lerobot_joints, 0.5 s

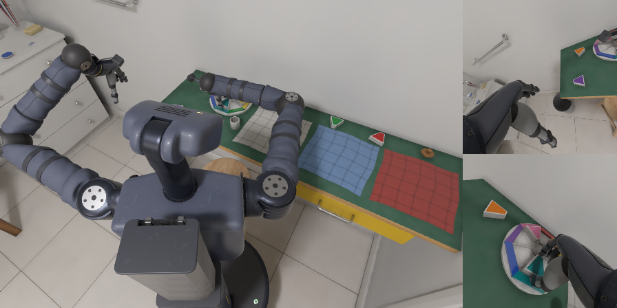R joints 92 19 -91 85 52 -95 95, 638 -82 866, 6 -4 -100, 86 -51 7, 27, tips 14 18 124, 15 75 125, 6 45 63, -10 42 56, -22 41 51. L joints 112 63 -76 110 84 -93 46, 500 286 1063, 0 0 -100, -100 0 0, 96, tips 15 12 123, 21 -106 124, 4 -106 125, -13 -107 122, -28 -104 102. Torso joints 538. Base. Camera -246 -140 1643, 60 3 -80, -1 -100 -5
{"right_j1.pos": 92.4, "right_j2.pos": 18.8, "right_j3.pos": -90.8, "right_j4.pos": 85.5, "right_j5.pos": 51.6, "right_j6.pos": -94.8, "right_j7.pos": 95.3, "right_grip.pos": 29, "right_thumb_x.pos": 14.3, "right_thumb_y.pos": 17.6, "right_thumb_z.pos": 124.0, "right_index_x.pos": 14.7, "right_index_y.pos": 75.5, "right_index_z.pos": 125.4, "right_middle_x.pos": 6.2, "right_middle_y.pos": 44.8, "right_middle_z.pos": 62.7, "right_ring_x.pos": -9.7, "right_ring_y.pos": 42.1, "right_ring_z.pos": 56.3, "right_little_x.pos": -21.8, "right_little_y.pos": 41.2, "right_little_z.pos": 51.1, "left_j1.pos": 112.4, "left_j2.pos": 63.0, "left_j3.pos": -75.7, "left_j4.pos": 110.0, "left_j5.pos": 84.3, "left_j6.pos": -93.4, "left_j7.pos": 46.0, "left_grip.pos": 100, "left_thumb_x.pos": 15.1, "left_thumb_y.pos": 12.0, "left_thumb_z.pos": 123.1, "left_index_x.pos": 21.1, "left_index_y.pos": -105.7, "left_index_z.pos": 124.2, "left_middle_x.pos": 4.0, "left_middle_y.pos": -106.2, "left_middle_z.pos": 125.3, "left_ring_x.pos": -12.5, "left_ring_y.pos": -106.9, "left_ring_z.pos": 121.6, "left_little_x.pos": -28.1, "left_little_y.pos": -104.4, "left_little_z.pos": 102.2, "t1.pos": 538.4, "forward.pos": 0.0, "left.pos": 0.0, "turn_left.pos": 0.0}

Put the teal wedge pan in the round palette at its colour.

{"right_j1.pos": 92.5, "right_j2.pos": 18.8, "right_j3.pos": -90.8, "right_j4.pos": 85.6, "right_j5.pos": 51.6, "right_j6.pos": -95.0, "right_j7.pos": 95.3, "right_grip.pos": 38, "right_thumb_x.pos": 14.6, "right_thumb_y.pos": 11.1, "right_thumb_z.pos": 124.1, "right_index_x.pos": 14.7, "right_index_y.pos": 82.7, "right_index_z.pos": 125.5, "right_middle_x.pos": 6.2, "right_middle_y.pos": 44.3, "right_middle_z.pos": 64.2, "right_ring_x.pos": -9.9, "right_ring_y.pos": 41.4, "right_ring_z.pos": 56.5, "right_little_x.pos": -21.1, "right_little_y.pos": 40.4, "right_little_z.pos": 51.8, "left_j1.pos": 112.5, "left_j2.pos": 63.0, "left_j3.pos": -75.7, "left_j4.pos": 110.0, "left_j5.pos": 84.3, "left_j6.pos": -93.4, "left_j7.pos": 46.0, "left_grip.pos": 100, "left_thumb_x.pos": 15.1, "left_thumb_y.pos": 12.0, "left_thumb_z.pos": 123.1, "left_index_x.pos": 21.1, "left_index_y.pos": -105.7, "left_index_z.pos": 124.2, "left_middle_x.pos": 4.0, "left_middle_y.pos": -106.2, "left_middle_z.pos": 125.3, "left_ring_x.pos": -12.5, "left_ring_y.pos": -106.9, "left_ring_z.pos": 121.5, "left_little_x.pos": -28.1, "left_little_y.pos": -104.4, "left_little_z.pos": 102.2, "t1.pos": 538.3, "forward.pos": 0.0, "left.pos": 0.0, "turn_left.pos": 0.0}
